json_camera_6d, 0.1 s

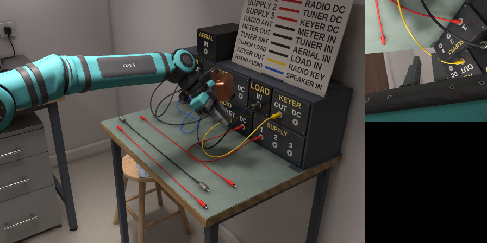R 133 -4 1199, 66 72 22, 40 -58 71, 22. Camera 688, -1 -89 -45
{"arm": {"position": [0.133, -0.004, 1.199], "rotation": [-0.638, 0.380, 0.669, 0.399, -0.580, 0.710], "gripper": 0.022}}

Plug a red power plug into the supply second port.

{"arm": {"position": [0.126, 0.023, 1.178], "rotation": [-0.549, 0.381, 0.744, 0.581, -0.466, 0.668], "gripper": 0.022}}
